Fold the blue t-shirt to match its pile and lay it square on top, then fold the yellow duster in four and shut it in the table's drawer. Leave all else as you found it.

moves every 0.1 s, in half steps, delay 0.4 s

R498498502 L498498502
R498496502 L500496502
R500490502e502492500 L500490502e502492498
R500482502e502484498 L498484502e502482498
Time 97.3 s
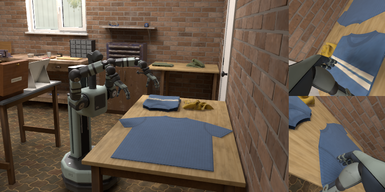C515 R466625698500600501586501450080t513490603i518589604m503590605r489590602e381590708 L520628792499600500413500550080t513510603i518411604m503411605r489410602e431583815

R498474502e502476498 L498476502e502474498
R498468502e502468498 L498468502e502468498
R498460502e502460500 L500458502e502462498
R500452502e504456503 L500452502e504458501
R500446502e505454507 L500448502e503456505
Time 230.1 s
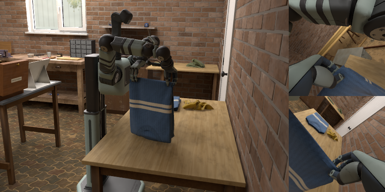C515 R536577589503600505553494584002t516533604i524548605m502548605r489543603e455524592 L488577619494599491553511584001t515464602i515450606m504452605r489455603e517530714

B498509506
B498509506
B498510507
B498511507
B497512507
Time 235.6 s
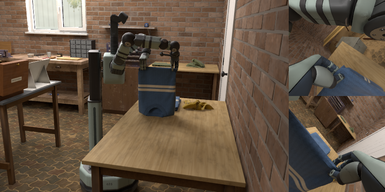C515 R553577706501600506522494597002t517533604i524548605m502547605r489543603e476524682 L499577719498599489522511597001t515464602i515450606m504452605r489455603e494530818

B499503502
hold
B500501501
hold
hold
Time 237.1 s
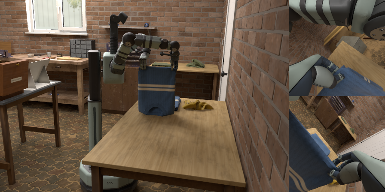C515 R554577711501600506521494598002t517533604i524548605m502547605r489543603e477524686 L499577723498599489521511597001t515464602i515450606m504452605r489455603e493530822

R498498508 L500500508
R501500515 L501500515
R504502519 L502500519498500500500
R504502519498500500500 L504502521
R504500519 L506502523
R504500521498502500500 L504502523500502500500
R504502523 L504504523498502500500
R504504523 L506504523
R505504525498500502500 L507504528
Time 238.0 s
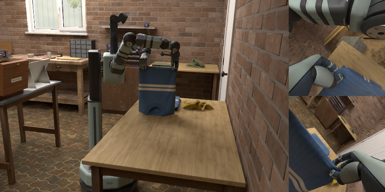C515 R555578714501600505521495598002t517533604i524548605m502547605r489543603e478524687 L500578726498599489521512597001t515464602i515450606m504452605r489455603e494530825

R507504528 L507504528498500502500
R507506528498500500500 L506506530
R507506528498500500500 L506506530498502500500
R506506530498502500500 L506508530498502500500
R505508529498502500500 L506508532
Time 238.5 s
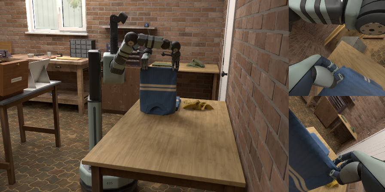C515 R557579720501600504522496598002t517533604i524548605m502547605r489543603e480523689 L502579732498599488522512597001t515464602i515450606m504452605r489455603e495530831

R504510531496500499500 L506508532498500500500
R504510531 L506510532
R506510534498500502500 L506510534498500502500
R506510534496500501500 L503512535498500502500
R506512534 L503514535498500502500
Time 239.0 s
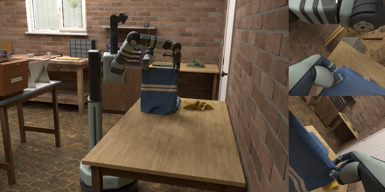C515 R559581727501600502523498597002t517533604i524548605m502547605r489543603e484523692 L505581740497599486522514596001t515464602i515450606m504452605r489455603e497532839

R503516535496500501500 L505516536498500500500e508520534
R503518535496500501500 L505518536496500499500
R505518536496500501500 L505520536
R505520536496500501500 L505520536498500502500
R505522536496500499500 L505522536498500502500
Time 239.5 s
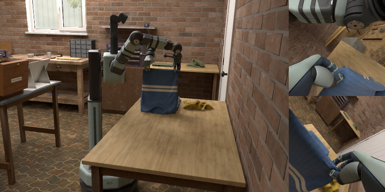C515 R562585736500600498522502597002t517533604i524548605m502547605r489543603e488522697 L507585749496599484522517596001t515464602i515450606m504452605r489455603e498534848

R505522536496500499500 L503524535496500501500
R503522537496500501500 L503522535
R505524538494500501500 L505524536496500499500
R505524536494500501500 L505524536496500499500
R505524536496500501500i493482492 L505524536498500502500
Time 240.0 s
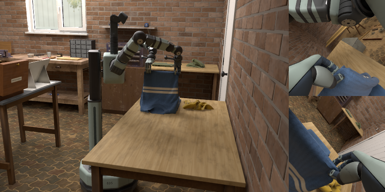C515 R564591745499600494523506597002t517533604i524548605m502547605r489543603e493522703 L509591758495598481522519596001t515464602i515450606m504452605r489455603e499539858

R505524536496500501500 L505524536498500502500
R505524536496500501500i495480491 L506526534496500501500
R504522531496500499500i501478490m502491496 L504524531
R502514521 L502514521498500500500
L498502508
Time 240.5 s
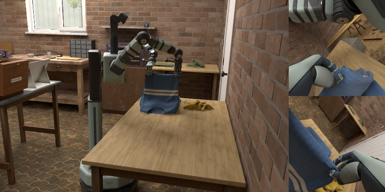C515 R566598754497599489522511597002t516533603i521549606m502547605r489543603e499523711 L511598767495597478522523595001t515464602i515450606m504452605r489455603e498544866

Rt500529484
hold
hold
hold
L500498502
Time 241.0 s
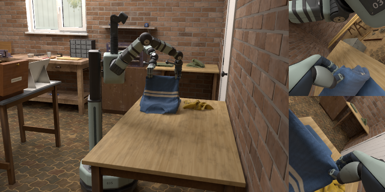C515 R567603761497599487522514597001t518534603i519550606m504546605r489542602e503525716 L513603774494597475522525594001t515464602i515450606m504452605r489455603e497548872

R498498500
hold
R498498500 L498498500
hold
hold
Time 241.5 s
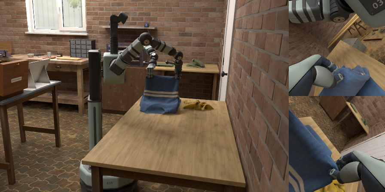C515 R567603761497599487522513597001t518535603i519550606m504547605r489542602e503525716 L513603773494597476522525594001t515464602i515450606m504452605r489455603e497548872

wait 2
R499510514496502501500 L501512515498500500500
R503524529493502503500 L503524527496500501500
R507528538493500503500 L505528536
R507528536493500503500m500490495 L505528536496500501500
R504528533496500501500 L506528534
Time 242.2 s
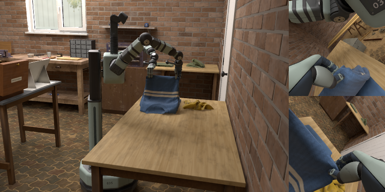C515 R567603761497599487522514596001t518535603i519550606m504547605r489542602e503525716 L513603773495597475522525594001t515464602i515450606m504452605r489455603e497548872

R502528531496500499500 L504528531496500501500e493526527
R505526529496500501500 L502528531e493528525
R505528529496500501500 L504528531496500499500
R504528531494500501500 L506528530496500499500
R505526529 L505528529496500501500
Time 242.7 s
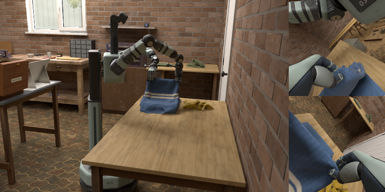C515 R569611770495598481522520595001t518535604i519550606m503546605r489542602e508528724 L515611782493596472521529593001t515464602i515450606m504452605r489455603e495553879

R503526527496500501500 L505526529
R503528527494500501500 L505526527498500502500
R503528527494500501500 L503526525496500501500
R503528525496500501500 L503528525496500501500
R504526523496500501500 L505528525496500499500
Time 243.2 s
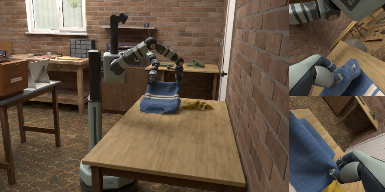C515 R571619778494597476522524594001t518535604i519550606m502546605r489542602e513533733 L517619791493595468521533592001t515464602i515450606m504452605r489455603e493559885

R504526523494500501500 L504528523496500499500
R504526523r500499500 L504526521496500501500
R502526523496500499500 L504524523
R502524521494500501500 L502524521498500500500
R502524519494502501500 L502524521496500499500
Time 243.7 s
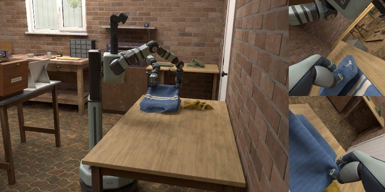C515 R573627785492595471522530593001t518535604i519550606m502546605r489542602e517540741 L518627798492593465521536591001t515464602i515450606m504452605r489455603e491564888

R502522519496502501500 L502522519496500501500
R502522519496500501500 L502522519496500501500
R503522517496500501500 L502522519
R503520517496500501500 L503522517498500500500
R501518515496500499500 L503520515498500502500
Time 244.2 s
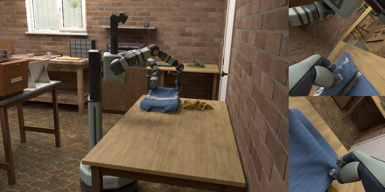C515 R574634791491594466522535591001t518534604i519550606m502546605r489541602e519547749 L520634804491592462521540589001t515464602i515450606m504452605r489455603e489568891

R501518515496500499500 L501518515496500501500
R502518513496500501500 L501516515
R500516512496500501500i497478490 L501516515498500500500
R500514512 L502514513
R500512510498500500500 L502514511498498500500
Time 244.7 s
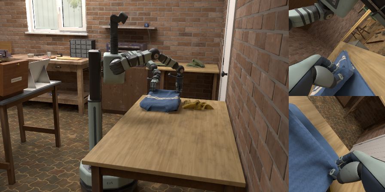C515 R575640795491592462521539590001t518534604i519550606m502546605r489541602e520554756 L521640808490591459521543588001t515464602i515450606m504452605r489455603e489571892

R498512508498500500500 L500512508
R498510508498500502500 L498510508498500502500
R499504504 L499504504
hold
hold
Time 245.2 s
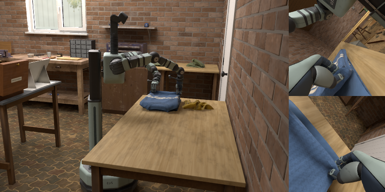C515 R576644799490591459521542588001t518534604i519550606m502546605r489541602e520561761 L522644812490589456520545587001t515464602i515450606m504452605r489455603e488574893

hold
R496498497
hold
L499500496
hold
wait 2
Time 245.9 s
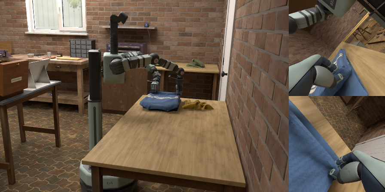C515 R576645800489590458521543588001t518534604i519550606m502546605r489541602e520564762 L522645813489589456520546587001t515464603i515450606m504452605r489455603e488575893

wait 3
R498500500 L500500502
R499502504 L499502506
R500502508500500498500 L500502508498500500500e497512504
R500502510 L502504511
R500504510 L502504513498500500500t502474485
R500504510 L502504513498500500500
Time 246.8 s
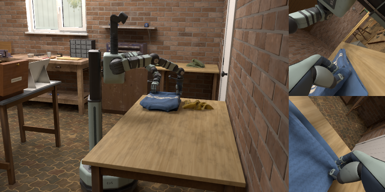C515 R577645801489590459521543588001t518534604i519550606m502546605r489541602e520565762 L522645813489589456520546587001t515464603i515450606m504452605r489455603e488575893

R500504510 L502504513
R500504510 L504506513498500500500
R500502508 L502504511
R499502506 L500504508i501521491
R498502502
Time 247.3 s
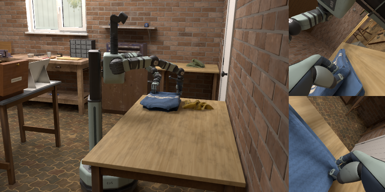C515 R577647804490590458521543588001t518534604i519550606m502546605r489541602e519569765 L523646816489588454520547586001t515464603i515450605m504452605r489455603e487577894

hold
hold
hold
hold
hold
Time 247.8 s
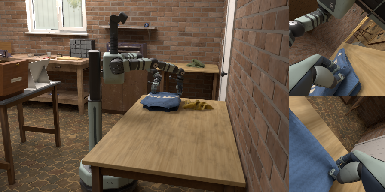C515 R578647806490590458521543588001t518534604i519550606m502546605r489541602e519574767 L524647819490588453520548585001t516465603i518451606m504452605r489455603e487577894

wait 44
R498498500 L498500500
R498498500500498498500t499524488i497481492m501493496r500501500 L500498500t501476487i498519492m500509496
R496498499502498498500t496509496i498490496m501498498r500505500 L500496502502498502500t499482492i499515494m500506497r500501499
R498496500t495498500i499497498m501501500r500507500 L500496502t497495498i498506497m500502499r500498499
R498494502502500498500t495494501i500500499m501504500r501507500 L500496502502500500500t495505501i498499499m500498500r500494499
R498494502504500499500t495496501i500499499m501502500 L499494504i498500500r500496499
R498492502506500499500t496494500i500503499m500505500r500506500 L499492504504500499500t496507501i499497500m499495500r500494499
R498494502509500498500t497497500i500501500m500502500r500503500 L500492502509500498500i499498500m499497500r500498500
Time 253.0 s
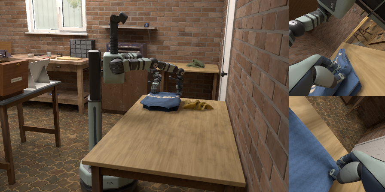C515 R578647806491591459520542588002t517534604i518550606m503547605r489543602e519574767 L524647819489588453520548585001t517466603i521451606m504452605r489454603e486577894

R498492502513500496500t498494499i500505500m500504500r500505500 L499492504511500498500t499507500i499494500m500496500r500496500
R498490502515500497500t500498500i500502500m500501500r500502500 L499492506511500498500t500501500i500499500m500499500r500499500
R498490510517500497500t501497500i500504500m500504500r500505500 L500492510513500496500t501502500i500497500m500497500r500496500
R501490516519500496500t501499500i500502500m500502500r500502500 L503490515515500497500t501500500i501499500m500498500r500498500
R500490520519500496500t501497500i500505500m500505500r500505500 L504490519515500497500t501504500i500495500m500495500r500495500
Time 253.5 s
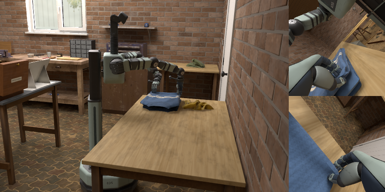C515 R579646808492592463520538590014t512526605i518552605m504552605r490552602e519572766 L524646821490589456520545587013t512474605i517448605m503447605r489448602e486575894

R502490521521500496500t501499500i500502500m500502500r500501500 L504488521515500497500t500501500i500499500m500499500r500499500
R501490518519500496500t501496500i500504500m500504500r500504500 L502488521515500497500t500504500i500497500m500497500r500497500
R500488512517500495500t500499500i500501500m500501500r500501500 L503488517515500497500t500501500i500499500m500499500r500499500
R499484506515500497500t500496500i500503500m500504500r500504500 L502486511513500496500t500504500i500496500m500496500r500496500
R498482498511500498500t500498500i500501500m500501500r500502500 L500482508511500498500t500501500i500499500m500499500r500499500
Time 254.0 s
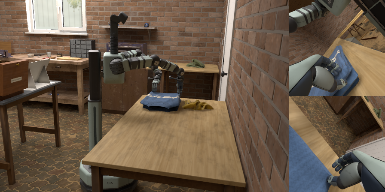C515 R580644812496597478522522595022t512522604i518557605m504556605r490557602e521567761 L525644825492594467521533592021t513477605i518444605m503444605r489443602e486569894

R496480497509502498500t500497500i500503500m500503500r500503500 L499478506509498498500t500504500i500497500m500497500r500496500
R494478497509502498500i500502500m500501500r500501500 L497478504506496499500t500501500i500499500m500499500r500499500
R494474497507500497500t500497500i500503500m500503500r500503500 L499476504506496499500t500504500i500496500m500496500r500497500
R494472497506502499500t500499500i500501500m500501500r500501500 L500474502506496499500t500501500i500499500m500499500r501500500
R494472497t500498500i500502500m500502500r500502500 L500474500504494499500t500503500i500497500m500497500r500497500
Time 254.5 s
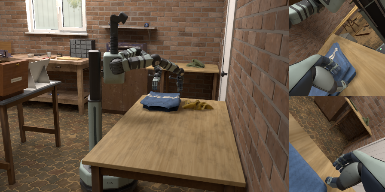C515 R580641816499600493522508597030t513518604i518561605m504561605r490561602e522565756 L526641830495598479521521595028t512481605i518440605m503440605r489439602e485562893

R494474497504502499500 L500474500504494499500t500501500i500499500m500499500r500499500
R494474497t500498500i500502500m500502500r500502500 L498476502t500502500i500498500m500498500r500497500
R496476497502502500500 L498476500502496500500i500499500m500499500r500499500e493498505
R496478497 L498480498t500502500i500499500m500499500r500498500
R496482499 L498484498502496500500i500499500r500499500
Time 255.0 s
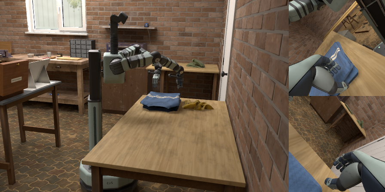C515 R580634816500600499524501597035t512515604i518563605m503563605r490564602e522559752 L527634832497599484517516597035t512484605i518437605m503437605r490437602e482557894

L498490498
R496496497
hold
L498498498
hold
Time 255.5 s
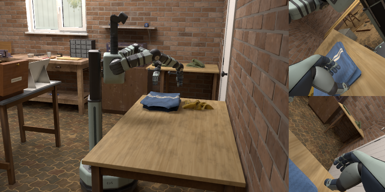C515 R579629817500600500525500597039t512514604i518565605m503565605r489566602e521555751 L527629832497599486514514598039t512486605i518435605m503435605r489434602e479556895

hold
R497498495
hold
R497498495
hold
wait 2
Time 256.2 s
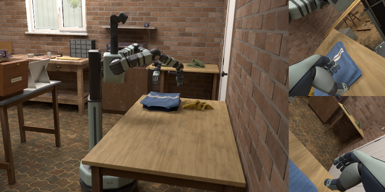C515 R579628816500600500525500597039t512514604i518565605m503565605r489566602e521555750 L527629832497599486513514598039t512487605i518435605m503435605r489434602e479555895

R498496489500502498500e506504489 L490500488500500498500t501499500i500501500r500501500
R500494480500504498500e505498483 L482500476502502498500t501498500i500502500m500502500r500502500
R501492472500506500500 L476498465504502499500t501495500i500503500m500501500
R502492468500506500500 L473498460504502499500t500498500i500502500
R501492462500506500500 L471498458504502499500t500497500i500502500m500501500r500502500
R502492460500508500500 L468500453504502499500t500492498i500505499m500503499r500504500
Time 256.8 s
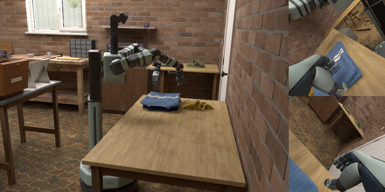C515 R579628815501600500526500597039t512514604i518565605m503565605r489566602e522554749 L526629831498599487514513598039t512486605i518435605m503435605r489434602e479555896

R502492456502510500500 L465500448504502499500t500498500i500502500m500503500r500503500
R503492452502510500500 L464500444504502499500t500496499i500503499m500501500r500504500
R502492445500510500500 L462500442504502499500t501488497i500507498m500503499
R503494443500512500500 L463502440504504499500t500499500i500502500m500502500
R503494440500514500500 L463502438504504499500t499502501i500501501m500504501r500502500
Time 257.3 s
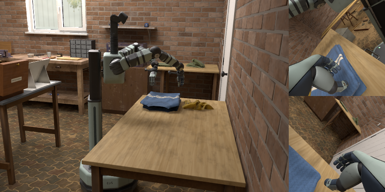C515 R580627806500600500532500595039t512514604i518565605m503565605r489566602e521550743 L518629820499600491516509598028t513480604i518440605m503438605r489438602e481554894

R502496437500516500500 L461504436504502499500t499503502i500501501m500503501r500504500e535500464
R502498435500516500500 L462504434504502499500m500505501
R501498433500516500500 L460504431t501494498i500503499m500502499r500505500
R500500427500516500500 L459508429502502498500t502483495i500509498m500505498r500503500
R500500425500518500500 L459512427502504498500t500498501i500501501m500503500
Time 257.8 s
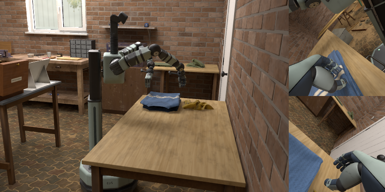C515 R582625791501600501543499590039t512514604i518565605m503565605r489566602e520545732 L509629804499600495519505598022t513477604i518443605m503442605r489442602e487551887

R501502423500520500500 L459516425502504500500t499502502i500501501m500504501r500503500
R501502423500520500500 L461520427502502500500t499503502i500502501m500503501r500504500
R498504424500520500500 L466522434t500499500i500502500m500501500
R498506428500522500500e488502457 L470522443500502498500t501489497i500506498m500503499r500502500e529522436
R498506436498520500500e489504461 L477524453t500499500i500502500m500503500r500501500
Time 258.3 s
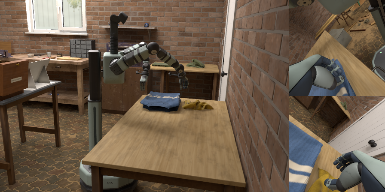C515 R582625772501600501558499582039t512514604i518565605m503565605r489566602e517541720 L498632785500600498521502598008t513469603i518449605m503447605r489447602e498550872

R497506440498520500500e490504469 L481526464t500495498i500503499m500502499r500501500
R498512447500520500500 L487530473500500500500t499504501i500498501m500501500
R499516455500518500500 L492532480t500499500i500501500m500501500
R497520461500518500500 L495536485t501494498i500504499m500503499
R497524465500516500500 L496536489t500502501i500500501m500500501
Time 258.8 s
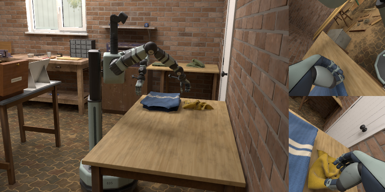C515 R582627752501600501572499569039t512514604i518565605m503565605r489566602e512540708 L491638769501600499522500597001t513466603i518453605m503452605r489451602e507554853

R497524471500514500500 L495534493i500498501m500499501
R498518477500512500500 L495528495
R498510489 L496516499
R496502497
R498498502
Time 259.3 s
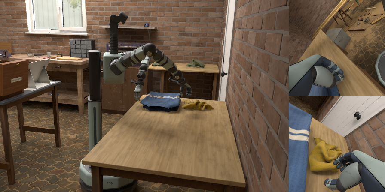C515 R582633740500600501583499556039t512514604i518565605m503565605r489566602e510541702 L489648763500600500523500597000t513466603i518454605m503453605r489452602e510562845

hold
hold
hold
R497498504
R497498506 L499498504
hold
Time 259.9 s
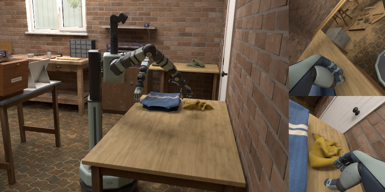C515 R582635738500600501585499553039t512514604i518565605m503565605r489566602e510543700 L489651763500600499522500597003t513468604i518452606m503452606r489452602e511565844

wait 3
L500500500
L502500500
L504500499
L509498498
L509498498
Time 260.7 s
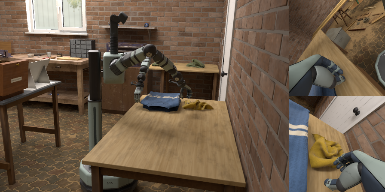C515 R582635738500600501585499553039t512514604i518565605m503565605r489566602e511543701 L489651763500600499522500597003t513468604i518452606m503452606r489452602e511565844

L509498498
L508500500502500500500
L510500500
L511498498
L509498498
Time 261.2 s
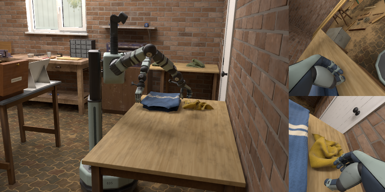C515 R582635738500600501585499553039t512514604i518565605m503565605r489566602e511543701 L491651762500600499522500597003t513468604i518452606m503452606r489452602e511565844

L506500499
L506500499
hold
hold
hold
